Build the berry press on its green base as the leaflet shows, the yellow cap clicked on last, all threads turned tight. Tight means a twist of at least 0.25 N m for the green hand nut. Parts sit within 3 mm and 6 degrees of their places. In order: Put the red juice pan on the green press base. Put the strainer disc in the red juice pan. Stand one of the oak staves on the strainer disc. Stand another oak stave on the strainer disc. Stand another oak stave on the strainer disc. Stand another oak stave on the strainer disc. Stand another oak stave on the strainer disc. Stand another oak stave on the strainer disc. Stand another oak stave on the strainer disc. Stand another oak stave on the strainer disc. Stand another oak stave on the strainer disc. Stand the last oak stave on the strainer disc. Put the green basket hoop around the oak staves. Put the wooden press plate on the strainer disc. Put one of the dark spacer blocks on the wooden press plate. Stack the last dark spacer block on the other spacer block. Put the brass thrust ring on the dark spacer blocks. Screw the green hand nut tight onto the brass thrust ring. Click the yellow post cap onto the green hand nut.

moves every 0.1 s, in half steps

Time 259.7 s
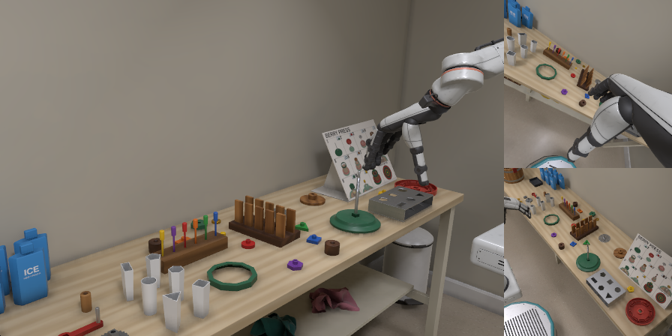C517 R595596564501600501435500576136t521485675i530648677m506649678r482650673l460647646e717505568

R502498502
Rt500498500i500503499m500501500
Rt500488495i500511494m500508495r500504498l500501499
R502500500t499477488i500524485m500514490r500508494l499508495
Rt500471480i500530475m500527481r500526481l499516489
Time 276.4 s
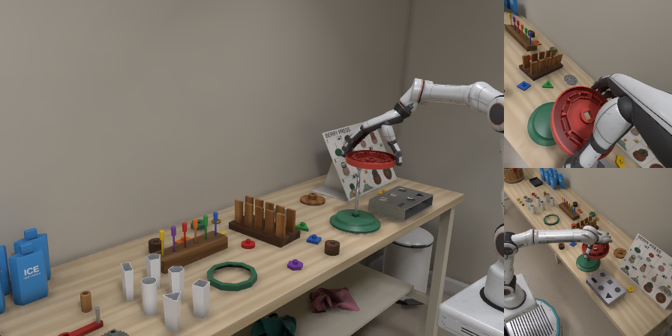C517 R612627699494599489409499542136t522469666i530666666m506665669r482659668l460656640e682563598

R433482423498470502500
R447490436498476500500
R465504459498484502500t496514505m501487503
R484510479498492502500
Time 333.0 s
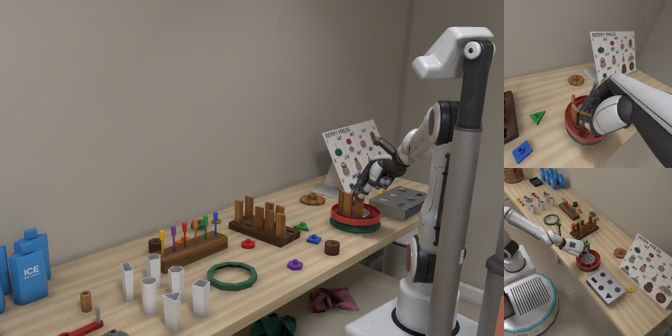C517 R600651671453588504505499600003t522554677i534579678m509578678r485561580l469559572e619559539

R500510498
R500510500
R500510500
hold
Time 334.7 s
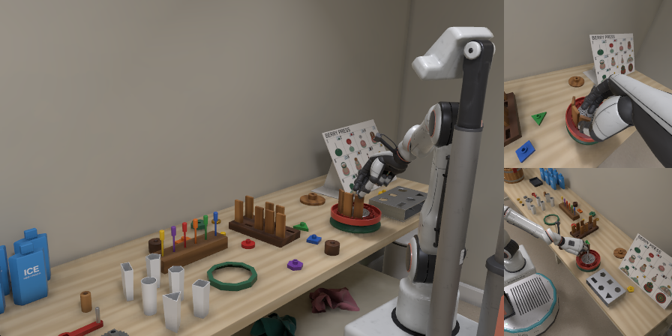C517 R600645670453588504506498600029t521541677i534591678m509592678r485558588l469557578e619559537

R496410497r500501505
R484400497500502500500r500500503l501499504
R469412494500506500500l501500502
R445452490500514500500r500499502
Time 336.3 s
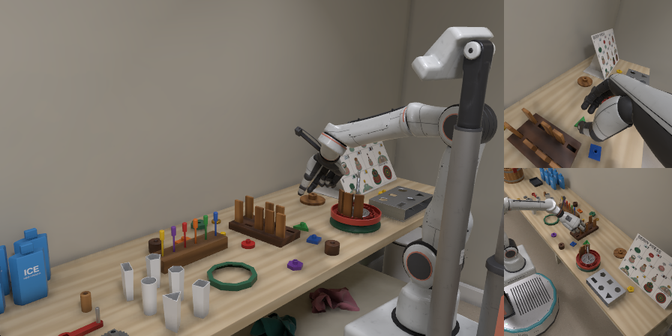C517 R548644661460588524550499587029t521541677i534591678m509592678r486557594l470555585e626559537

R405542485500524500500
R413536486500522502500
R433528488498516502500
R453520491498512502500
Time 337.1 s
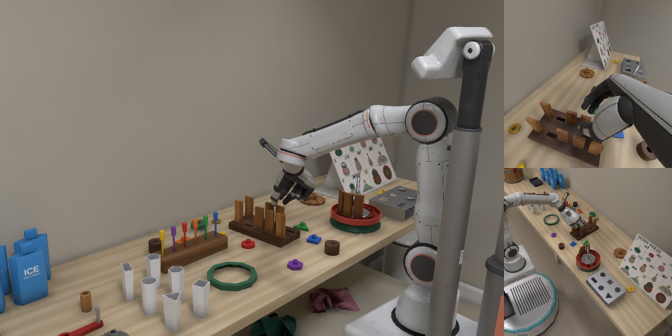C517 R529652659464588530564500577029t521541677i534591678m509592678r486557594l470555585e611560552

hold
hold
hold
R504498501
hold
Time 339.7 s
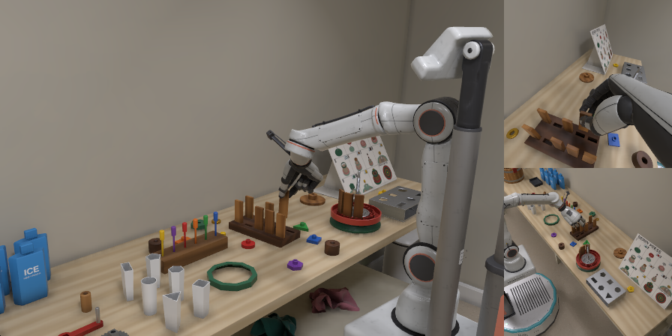C517 R534644661462588528560500580003t522554677i534579678m509579678r486558584l470558576e615559549

R577446512502466500500r500501496l500501497
R583464513502464500500
R575470511502468500500
R567476510502472500500i497489496r499502498l500501499
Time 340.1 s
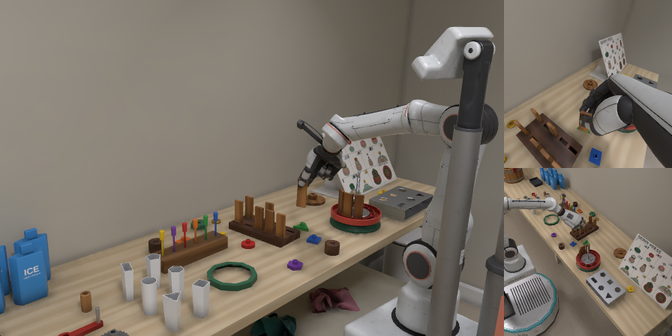C517 R550637664456588518537499593003t522554677i534579678m509579678r486559581l469558573e626559536

R557480510502476500500
R549482509502478498500
R548484507502480498500
R548482507502480498500
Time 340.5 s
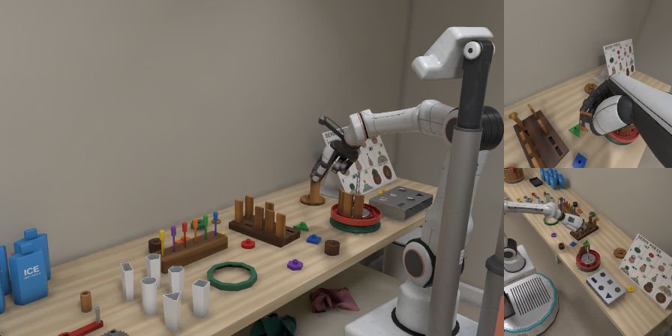C517 R561633665454588512522498598003t521554677i533579678m509579678r486560580l469559573e626560530

R547482509502480500500
R545484508502480500500
R547484509502478498500
R551480509502476498500
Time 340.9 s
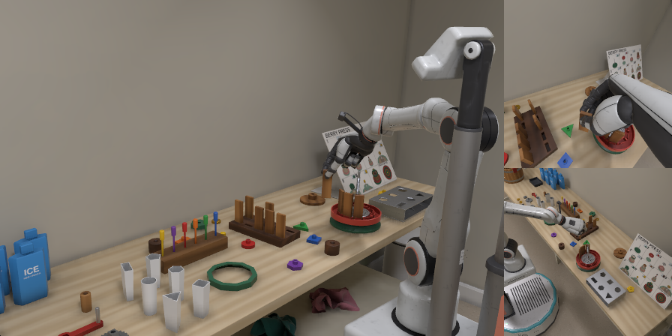C517 R571629667452588505506497600003t521554677i533579678m509579678r486560580l469559573e623560529

R555478510502474500500
R561478511502472500500
R573472513502468498500
R581470515502462498500
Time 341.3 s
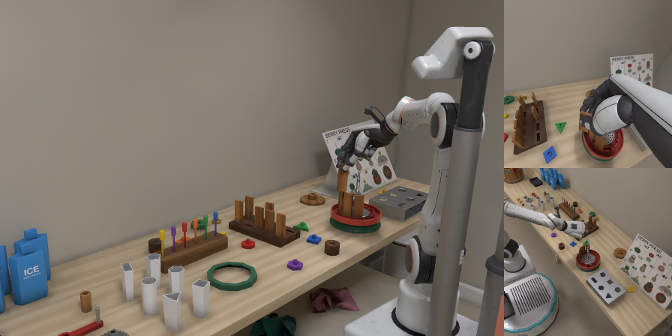C517 R584625669452588498487496599003t521554677i533579678m509579678r486560580l469559573e619559535

R583470515502460498500
R584474517502460500500
R585486515500460500500
R579510514500464498500
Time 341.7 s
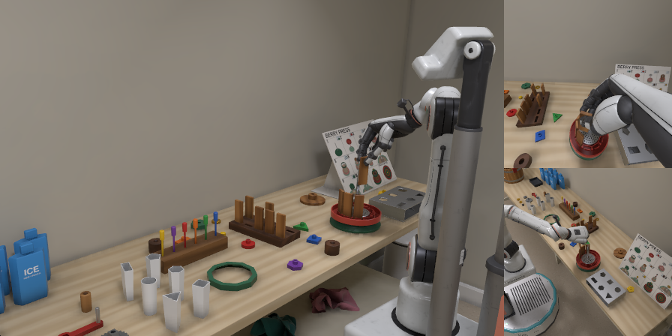C517 R604619672455588485456493590003t521554677i533579678m509579678r486560580l469559573e622559552

R553556510498474498500
R526594505498486500500
R508612501498494500500
R502600498
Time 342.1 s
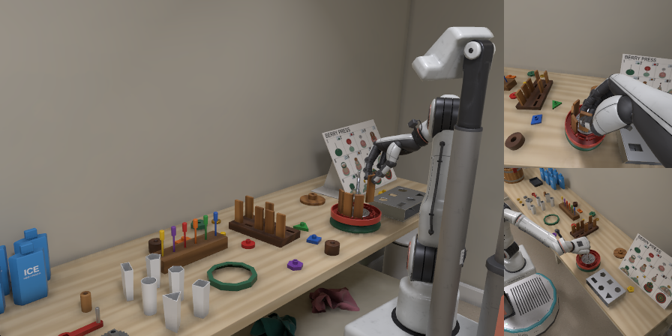C517 R609638673457588480448494585003t521554677i533579678m509579678r486560580l469559573e626561564

R498576498
R498548498
R500522498
hold
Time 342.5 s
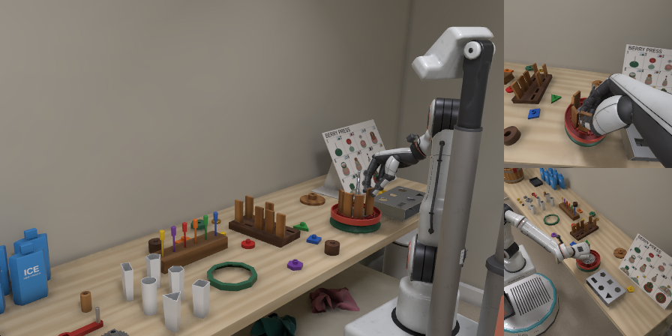C517 R609648673457588480448494585003t521554677i533579678m509579678r486560580l469559573e627562567

R500498498
hold
hold
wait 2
R498498500
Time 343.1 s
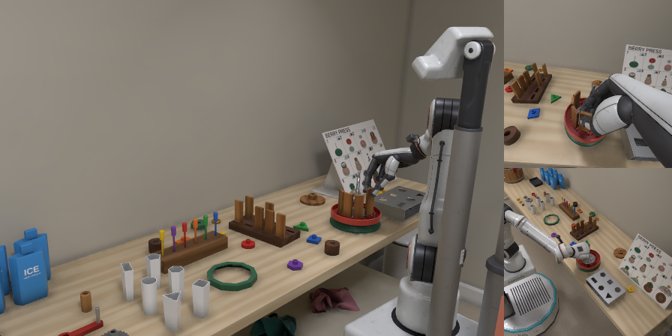C517 R609647673457588480448494585003t521554677i533579678m509579678r486560580l469559573e627562567

hold
R498498498
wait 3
R498502500
R496506501
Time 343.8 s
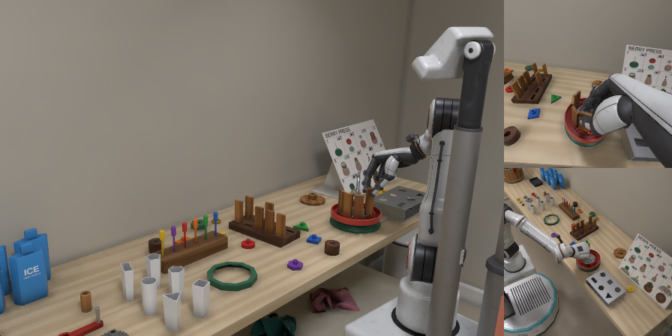C517 R609648673457588480448494585003t521554677i533579678m509579678r486560580l469559573e627562567

R496508501
R498508500
R500508498
R500510498
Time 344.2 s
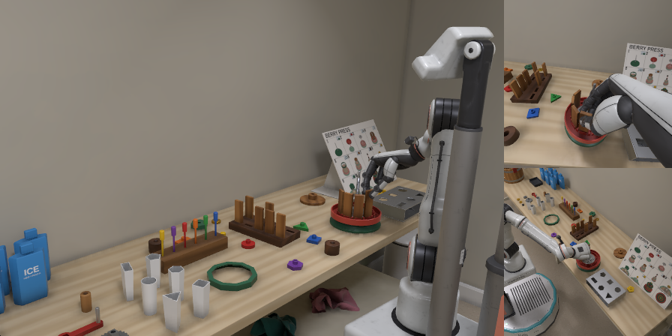C517 R609649673457588480448494585003t521554677i533579678m509579678r486560580l469559573e627562567

R500510498
R498510498
R498510498
R500512500
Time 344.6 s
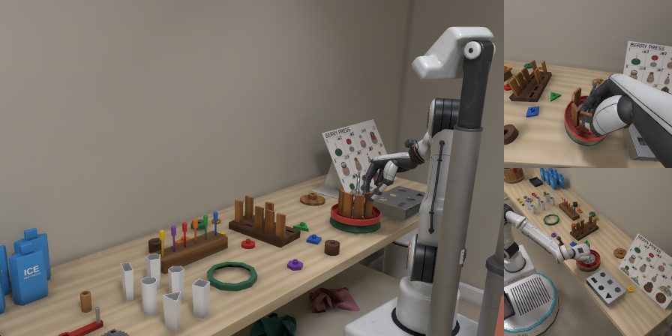C517 R609652673457588480448494585003t521554677i533579678m509579678r486560580l469559573e627562568

hold
hold
hold
hold
Rt501514495i499492497m499493496
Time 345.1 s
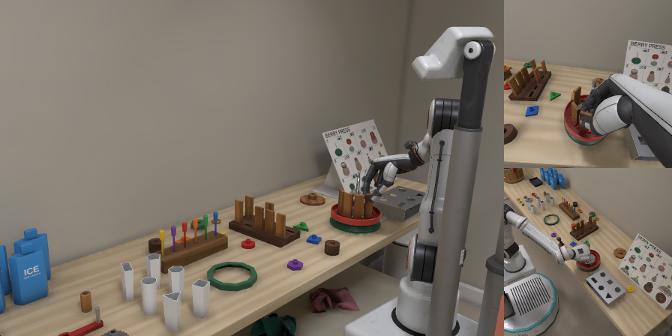C517 R609653673457588480448494585003t521554677i533579678m509579678r486560580l469559573e627562569

Rt500503499i500498499m500498499
R498496498t500499500i500501500m500501500
Rt500499500i500502500m500502500
R501496496t500499500i500502500m500502500
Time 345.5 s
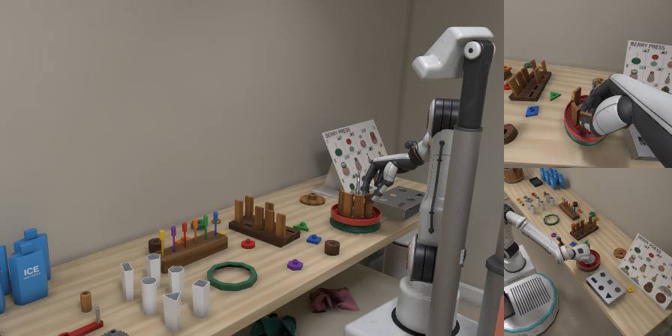C517 R609653673457588480448494585007t521552677i534581678m509580678r486560580l469559573e627562568

R503496496t500498500i500503500m500502500
R503494496t500493500i500506500m500506500r500499502l500499502
R501492496t500490500i500510500m500510500r501496505l500500504
R501476496r500498508l500498505
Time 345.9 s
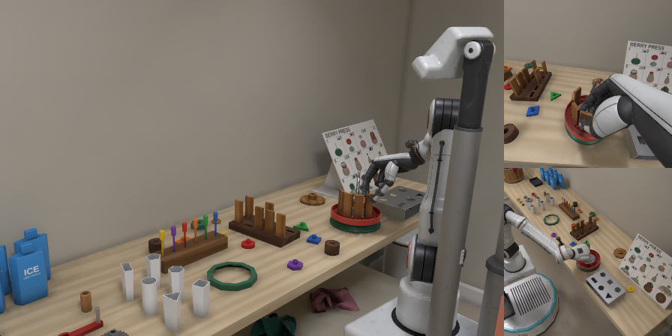C517 R609652672457588480448494585020t521546677i534587678m509587678r486558582l468559575e627562568

R501454496l501497508
R500428498i500501500r500500503
R496408497r500500503l501498504
R486402499500504500500r500500503l501500502
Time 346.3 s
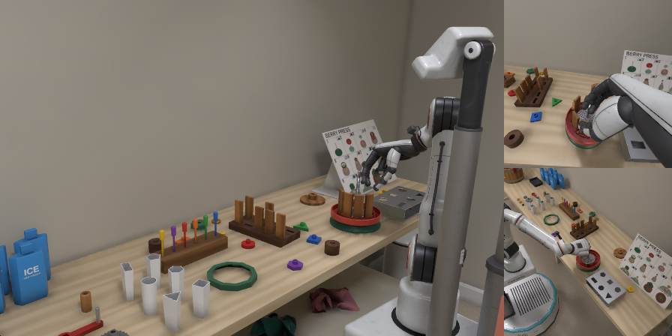C517 R609638672457588480448494585029t521541677i534592678m509591678r486557589l469555582e626561563

R469410501498510500500r500500503l501500502
R437444501498520498500r500500503
R410486504498528498500r500500503
R397514506498532498500
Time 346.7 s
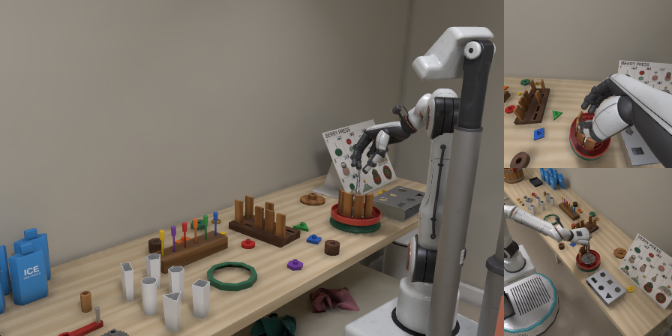C517 R597626673456589485460496592029t521541677i534592678m509592678r486557593l470555584e621559553

R397526506498536498500
R400528504499536496500
R402528505499534496500
R412526504501530496500
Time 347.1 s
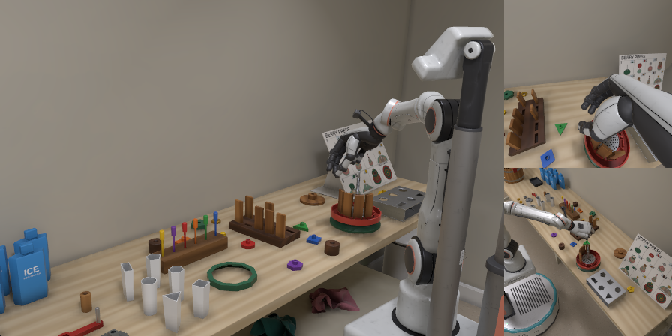C517 R578630675456590493482499598029t521541677i534592678m509592678r486557594l470555584e620559545

R420524504500528498500
R424522503500526498500
R428520503500524498500
R432520504500522498500
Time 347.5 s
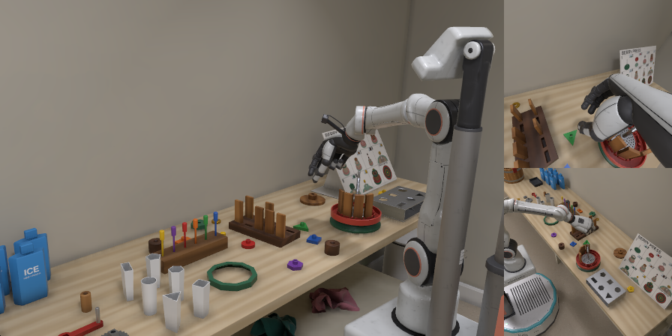C517 R559636676458591502504500600029t521541677i534592678m509592678r486557594l470555584e620559545

R432520504500522498500
R432518504498524498500
R430518506498524498500
R428520505498524498500
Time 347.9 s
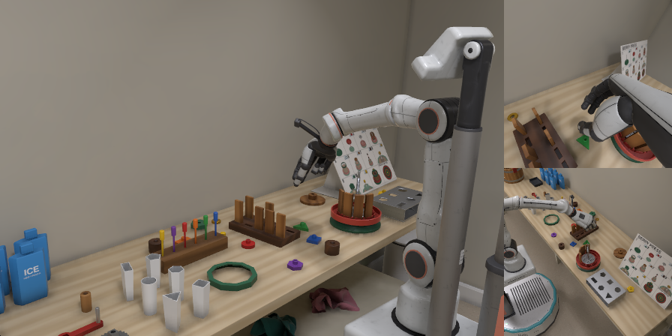C517 R546640678461592507519501598029t521541677i534592678m509592678r486557594l470555584e616559551

R416524505500530498500
R401526507498534498500
R397528508498534498500
R397528508499534496500
